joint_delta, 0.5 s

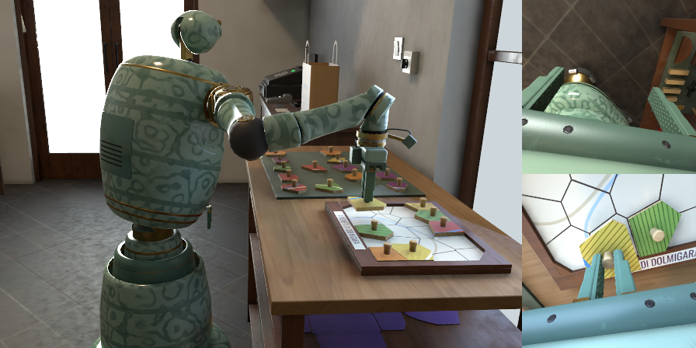R joints 114 131 -83 106 135 -129 65, 184 -644 883, 0 0 -100, -69 -72 0, 14. L joints 0 -1 3 105 34 -107 71, 348 255 491, -1 0 -100, 65 -76 0, 110. Torso joints 171. Base. Camera -758 -1239 1243, 68 68 -28, 71 -70 2

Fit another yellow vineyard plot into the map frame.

R509508485497483512493486 B500500500
